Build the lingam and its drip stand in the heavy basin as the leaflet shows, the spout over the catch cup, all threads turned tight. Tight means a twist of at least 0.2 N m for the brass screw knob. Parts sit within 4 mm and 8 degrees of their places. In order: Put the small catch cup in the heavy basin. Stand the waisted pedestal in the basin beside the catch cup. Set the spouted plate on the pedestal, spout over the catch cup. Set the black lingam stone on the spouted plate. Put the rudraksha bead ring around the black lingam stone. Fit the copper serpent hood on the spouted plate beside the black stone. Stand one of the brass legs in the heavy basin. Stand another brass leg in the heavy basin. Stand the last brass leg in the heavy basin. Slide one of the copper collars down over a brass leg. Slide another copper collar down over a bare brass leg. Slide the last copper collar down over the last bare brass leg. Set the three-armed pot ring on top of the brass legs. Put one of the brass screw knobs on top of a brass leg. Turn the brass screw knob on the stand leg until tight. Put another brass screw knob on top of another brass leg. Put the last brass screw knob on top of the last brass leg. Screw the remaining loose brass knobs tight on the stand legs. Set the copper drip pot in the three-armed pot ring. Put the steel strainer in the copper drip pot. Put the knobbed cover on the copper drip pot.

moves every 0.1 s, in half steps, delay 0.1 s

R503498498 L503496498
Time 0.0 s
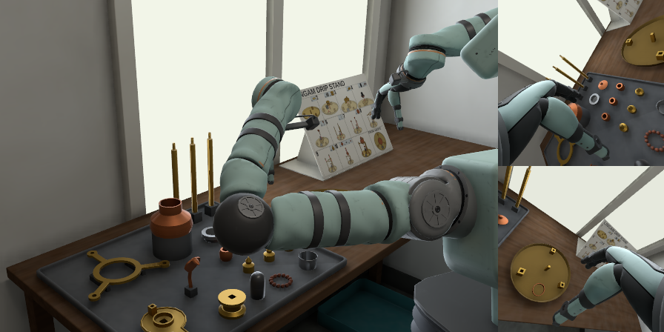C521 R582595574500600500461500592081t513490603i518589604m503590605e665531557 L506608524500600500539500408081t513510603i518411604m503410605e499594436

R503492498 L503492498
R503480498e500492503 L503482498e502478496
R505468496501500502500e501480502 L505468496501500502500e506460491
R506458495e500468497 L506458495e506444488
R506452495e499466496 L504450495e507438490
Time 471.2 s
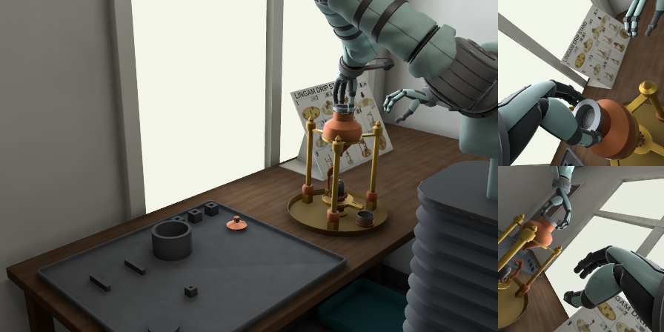C521 R606613651433571479428431493033t513517604i520561605m505562605e716592633 L562596608500600500528500404051t513493604i521430605m505429605e538512530

hold
hold
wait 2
L498498497
hold
L500496496
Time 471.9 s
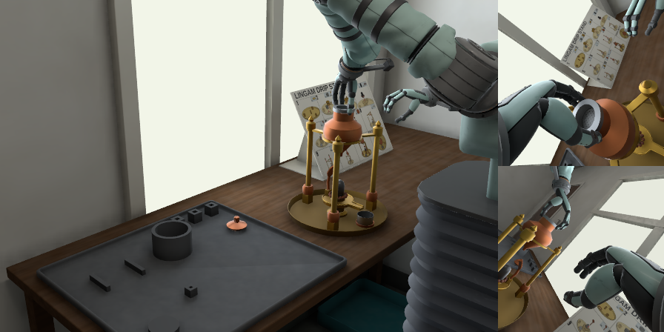C521 R606613651433571479428431493033t513517604i520561605m505562605e716592633 L562596608500600500528500404051t513493604i521430605m505429605e537513530

hold
hold
Lt500492500i499504500m500504500
Lt500497500i500501500m500501500
L500498496t500501500i500499500m500499500
Lt500501500i500499500m500499500
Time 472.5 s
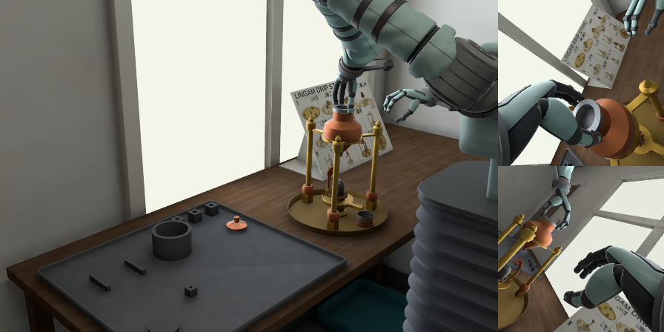C521 R606613651433571479428431493033t513517604i520561605m505562605e716592633 L562596608500600500528500404051t513493604i520430606m505429605e537513530

Lt500502500i500498500m500498500
Lt500502500i500497500m500498500
Lt500505500i500494500m500495500
Lt500506500i500493500m500494500
Lm500495500
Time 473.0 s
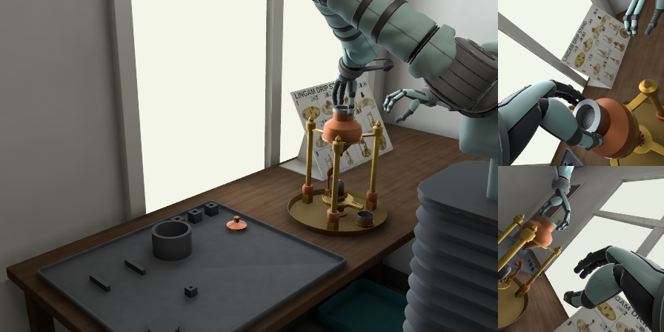C521 R606613651433571479428431493033t513517604i520561605m505562605e716592633 L562596608500600500528500404061t513498605i521424606m505424605e537513530

hold
Li499499500
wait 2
L501484497
L498468497t500497500i500502500m500503500
L486458493500498500500t500491500i500507500m500508500
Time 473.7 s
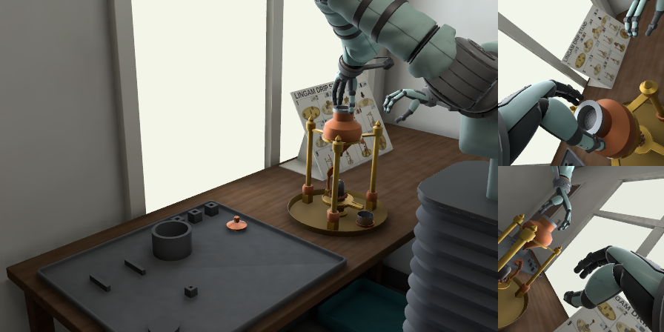C521 R606613651433571479428431493033t513517604i520561605m505562605e716592633 L562594608500600500528500404068t512501604i520420606m505421605e538512529

L469460484500496500500t500488500i500511500m500512500
L443476477500492500500t500488500i500511500m500512500
L420494471500488500500t500489500i500511500m500510500
L407502467500486500500t500496500i500504500m500505500
L405504466500486500500t500497500i500505500m500503500e478510457
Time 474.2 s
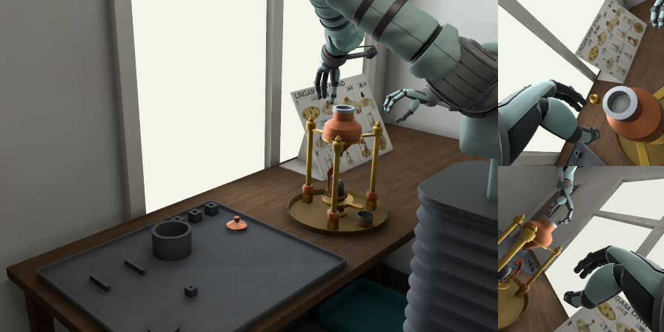C521 R606613651433571479428431493033t513517604i520561605m505562605e716592633 L547588603501600500534500406038t513486605i520435606m505436605e534509520

L405504466500486500500t500501500i500501500m500501500
L407504467499486503500t500496499i500504499m500503499
L407514467499486503500t500499500i500502500m500501500
L410526467500484500500t500498500i500502500m500501500
L420544471500484500500t500494500i500503500m500503500
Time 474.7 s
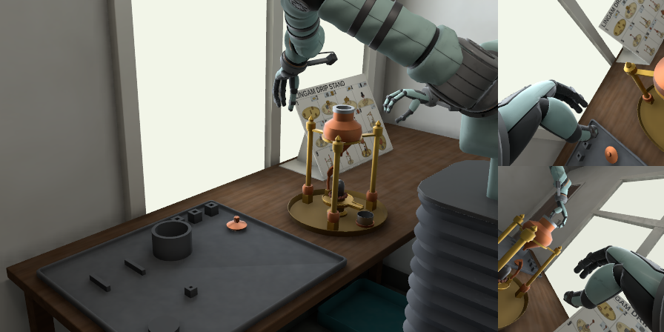C521 R606613651433571480428431493033t513517604i520561605m505562605e716592633 L521592594500600500547500412032t513484604i520439605m505439605e528514508

L432560475501486502500t500499500i500499500m500499500
L447576480501486502500i500499500
L459586484501486502500
L468590487501488502500e483558522
L475594490501490502500t500501500
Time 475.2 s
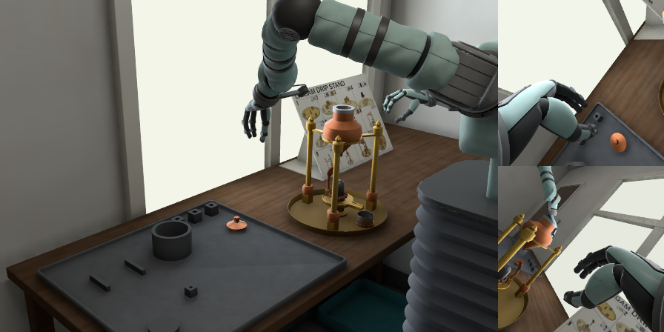C521 R605613651433571480428431493033t513517604i520561605m505562605e716592633 L504612589500600500559500419031t513482604i520439605m505438605e522526507

L477594491500490500500
L476594489500490500500
L476594489501490502500
L477592491501490502500
L480582491503490501500e501568516
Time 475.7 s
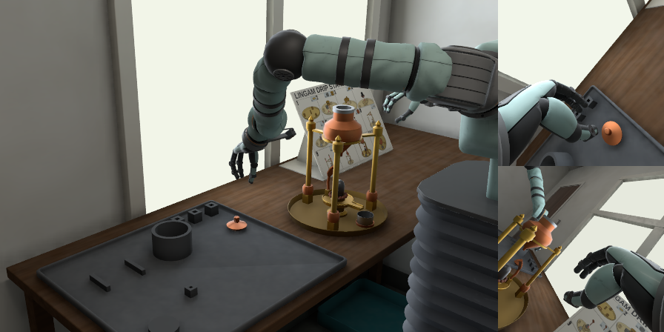C521 R606613651433571480428431493033t513517604i520561605m505562605e716592633 L497639586501600499566499425032t512483604i520439605m505438605e519545512

L483572492501490502500
L487558494501492502500
L490546495
L493532497501496502500
L496520498
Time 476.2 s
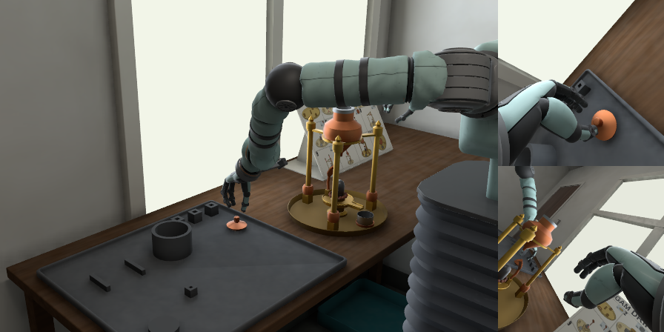C521 R606613651433571480428431493033t513517604i520561605m505562605e716592633 L492657585500600500571499430032t512483604i520439605m505438605e520561515

hold
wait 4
L502498499
hold
hold
L502510499
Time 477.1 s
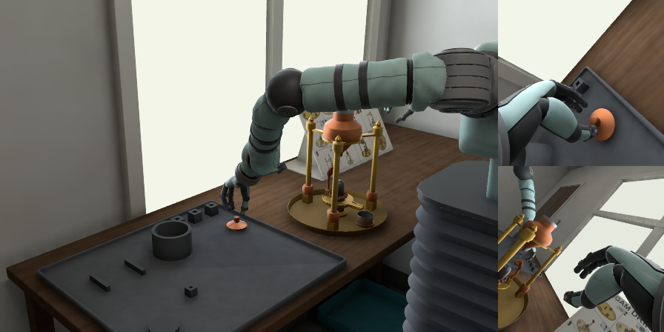C521 R606613651433571480428431493033t513517604i520561605m505562605e716592633 L492659585500600500572500430032t512483604i520439605m505438605e520564516

L502522499t500497500i500503500m500502500
L501524497t500495500i500505500m500505500
L500520496i500505500
L501512497t500496500i500505500m500505500
Lt500496500i500505500m500505500
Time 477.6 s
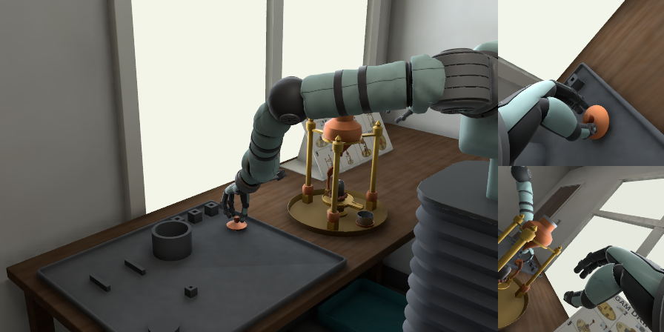C521 R606613651433571480428431493033t513517604i520561605m505562605e716592633 L492664585500600500572500430024t513479604i520443605m505442605e521569516

Lt500496500i500505500m500505500
Lt500496500i500506500m500505500
Lt500496500i500506500m500505500
Lt500496500i500506500m500505500
Lt500496500i500506500m500505500
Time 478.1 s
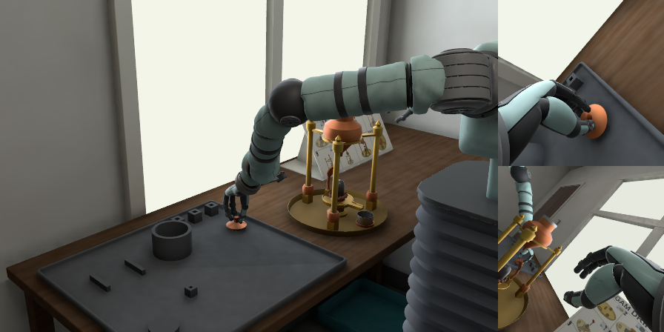C521 R606613651433571480428431493033t513517604i520561605m505562605e716592633 L492665585500600500572500430011t513474604i520451606m505449605e521569517

Lt500498499i500502499m500501499
Lt501494498i499503498m500502498
Lt501489497i499504498m500503498
Lt501488496i499505498m500504498
Li499506498m500505498
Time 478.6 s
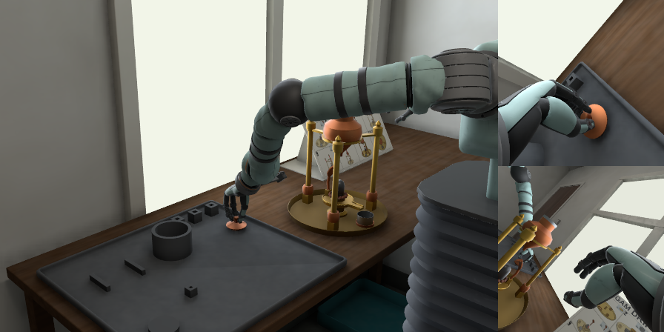C521 R606613651433571480428431493033t513517604i520561605m505562605e716592633 L492665585500600500572500430008t513473604i520453605m505451605e521569517

L501494497
L501482497t501490497
L502464499m499506498
L503442501e492452498
L506424498502502499500e490434492
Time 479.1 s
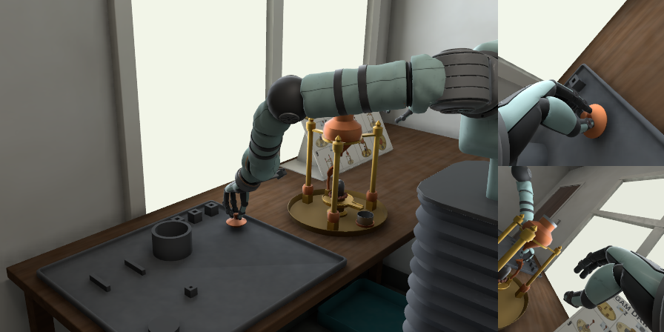C521 R605613651433571479428431493033t513517604i520561605m505562605e716592633 L492661585500600500572500430007t513472604i521453605m506451605e520566516

L510408501500506500500
L515398502499510498500
L519392504499512498500
L520392506499512498500
L522392505499514498500e512414490
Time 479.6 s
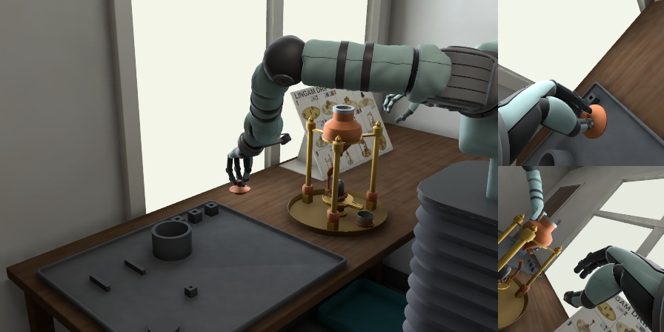C521 R606613651433571479428431493033t513517604i520561605m505562605e716592633 L495636586500600500567501426006t513472604i521454605m505451605e519546511

L522392505500514500500e517416489
L522390505500514500500
L522392505499514498500
L529392508499514498500
L538398511499514498500
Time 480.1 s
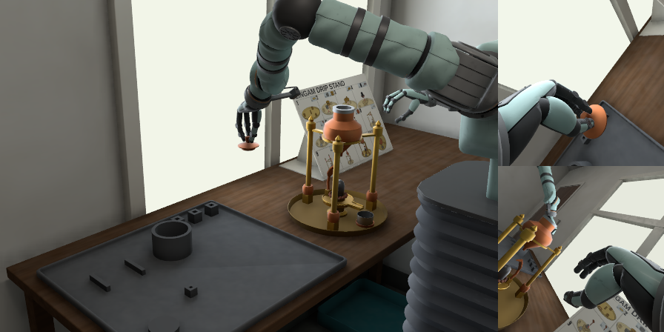C521 R606613651433571479428431493033t513517604i520561605m505562605e716592633 L501607588500600500557501418006t513472604i521454605m505451605e523524506

L555410515499516498500
L572424520500516500500e523456502
L585444526500516500500e524460515
L596464531499516498500
L601482533499514498500
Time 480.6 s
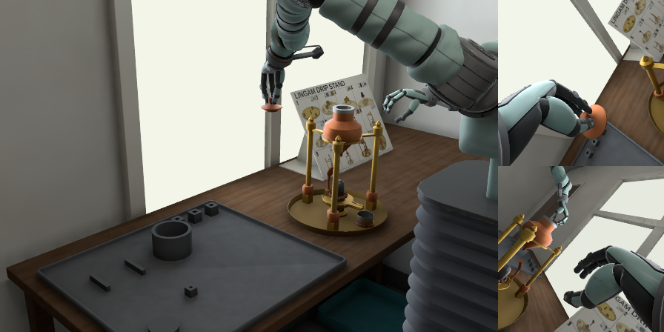C521 R605613651433571480428431493033t513517604i520561605m505562605e716592633 L517586593500600500544501410006t513472604i521454605m505451605e529511504

L603492531500514500500
L601498528502514499500
L597498529502512499500
L587498525500510500500e531484549
L575498521499510498500e530486543
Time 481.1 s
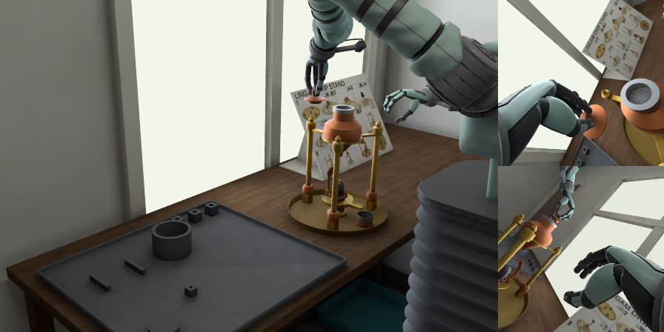C521 R606613651433571479428431493033t513517604i520561605m505562605e716592633 L545584603500600500533500405006t513472604i521454605m505451605e536506516

L560504516
L546510513502504499500
L533514507
L521510503
L509504499
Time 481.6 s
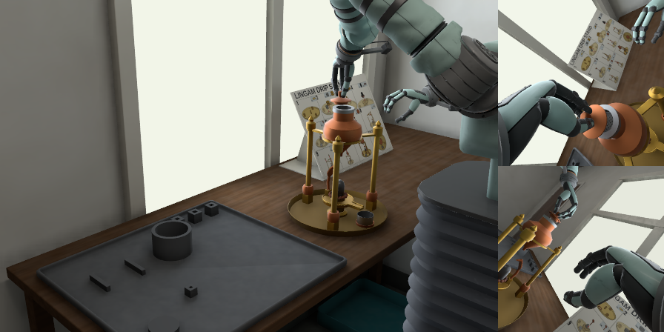C521 R606613651433571479428431493033t513517604i520561605m505562605e716592633 L560586608500600500527500404006t513472604i521454605m505451605e542504526

hold
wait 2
L501496497
hold
L502500496
L502502496
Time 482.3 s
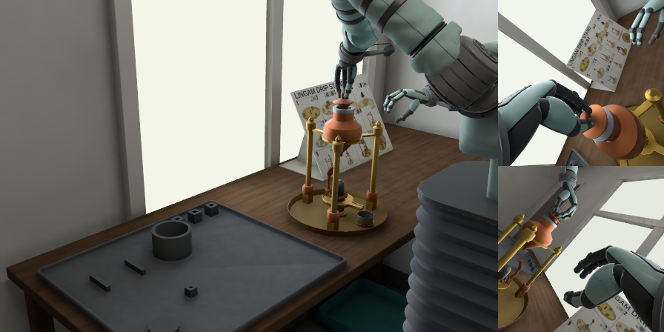C521 R606613651433571479428431493033t513517604i520561605m505562605e716592633 L562587608500600500527500404006t513472604i521454605m505451605e542505527

L502502496
L501502497
L501506497
L500508496
L500506496
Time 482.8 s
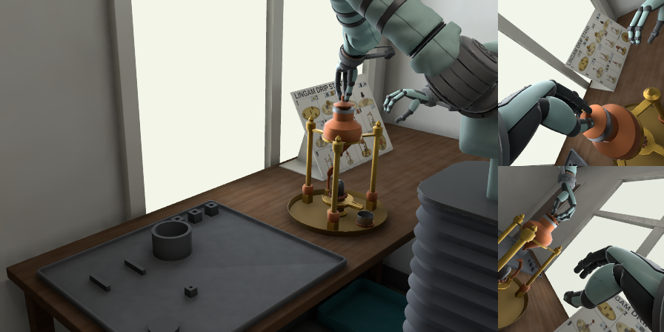C521 R606613651433571479428431493033t513517604i520561605m505562605e716592633 L562589608500600500527500404006t513472604i521454605m505451605e542505528

L501504497
hold
hold
hold
hold
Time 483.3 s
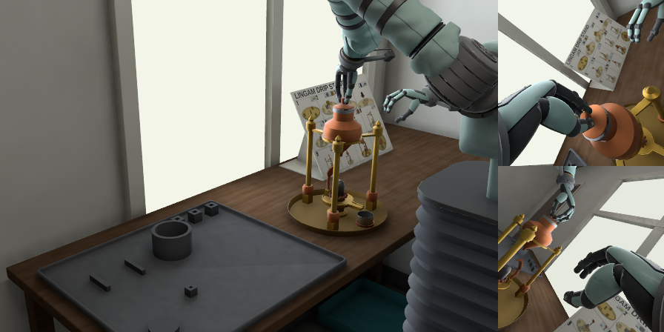C521 R606613651433571479428431493033t513517604i520561605m505562605e716592633 L562590608500600500527500404006t513472604i521454605m505451605e541506529

Lt500490497m500506497
L498498494
hold
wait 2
Lt500495499i499503499m500503499
Lt500499500i500500501m500501500
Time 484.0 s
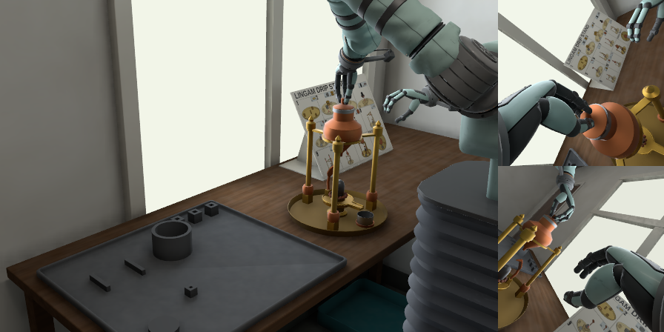C521 R606613651433571479428431493033t513517604i520561605m505562605e716592633 L562591608500600500527500404007t513472604i520454605m505451605e541506528

Lt500501500i500499500m500499500
Lt500501500i500498500m500498500
Lt500502499i500497499m500497499
Lt500502500i500497500m500497500
Lt500508500i500489500m500492500
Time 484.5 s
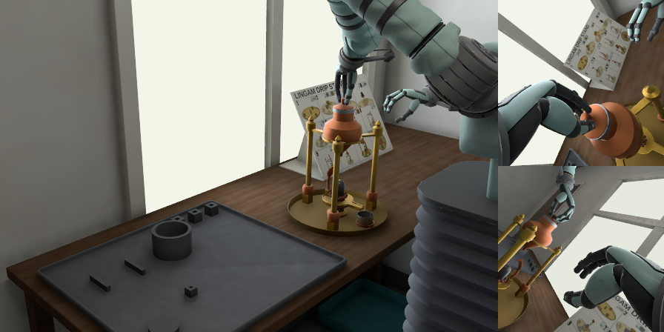C521 R606613651433571479428431493033t513517604i520561605m505562605e716592633 L562591608500600500527500404012t513475604i521452605m505449605e541506528

Lt500507500i500489500m500492500
Lt500504500
hold
hold
Li499500500
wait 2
L501484497
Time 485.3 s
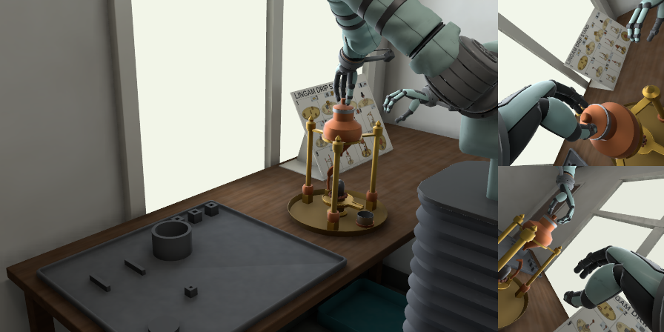C521 R606613651433571479428431493033t513517604i520561605m505562605e716592633 L562591608500600500527500404028t513481604i520440605m505440605e541506528

L500468496t500503500i500497500m500497500
L495452492t500509500i500491500m500491500
L485446484t500511500i500490500m500490500
L464458466500496500500
L444476450
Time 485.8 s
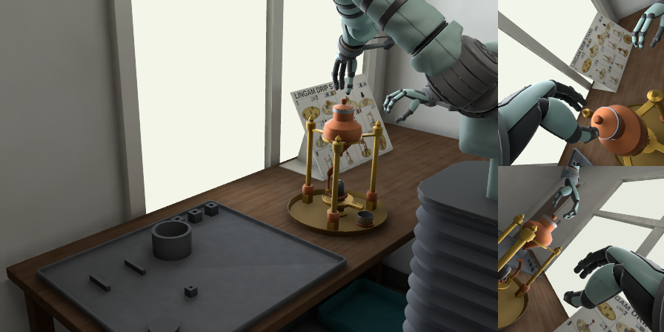C521 R606613651433571479428431493033t513517604i520561605m505562605e716592633 L560582607500600500527500404042t512488604i520433605m505433605e542502523

L431488440500496500500e472504430
L426496436500494500500e473508427
L427496435498494501500
L429496436498494501500
L437496443
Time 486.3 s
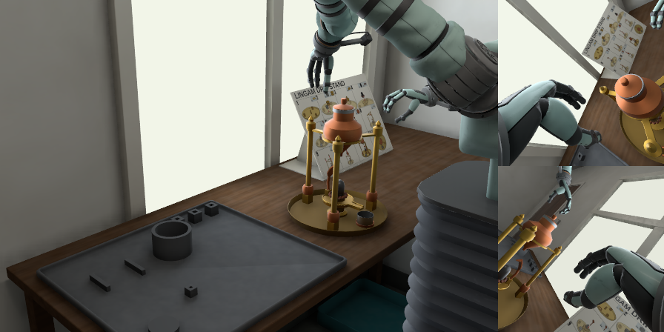C521 R605613651433571480428431493033t513517604i520561605m505562605e716592633 L542578591500600501532501405050t512492604i520430605m505430605e534503503

L444496450500496500500
L453496459
L464496466498496501500
L475496476
L483496485
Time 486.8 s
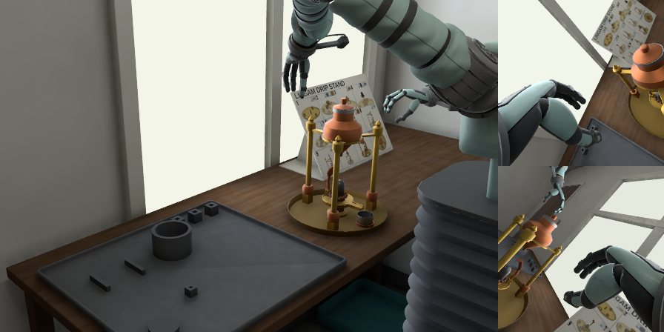C521 R605613651433571480428431493033t513517604i520561605m505562605e716592633 L527578579500600501535500406050t512492604i520430605m505430605e531509487

L492498491
hold
hold
hold
hold
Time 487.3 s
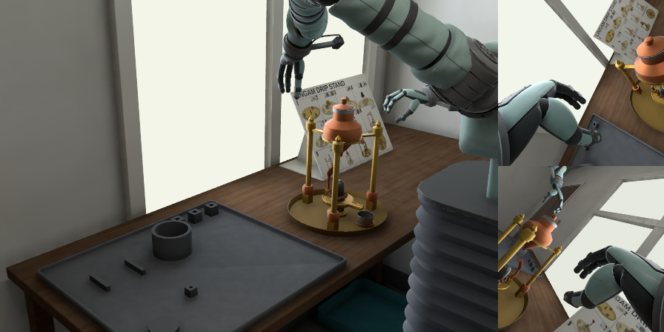C521 R606613651433571480428431493033t513517604i520561605m505562605e716592633 L525578577500600500536500407050t512492604i520430605m505430605e531510485

hold
L502496499
hold
hold
hold
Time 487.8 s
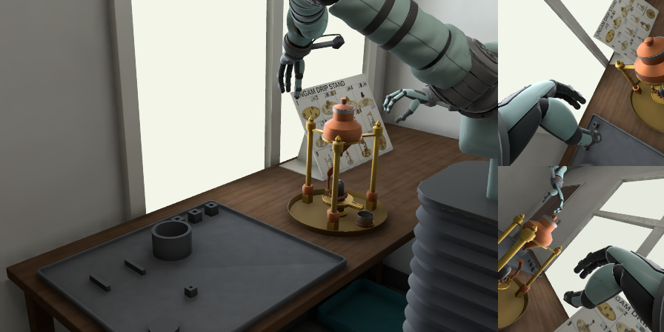C521 R606613651433571480428431493033t513517604i520561605m505562605e716592633 L525578577500600500536500407050t512492604i520430605m505430605e531509485

done
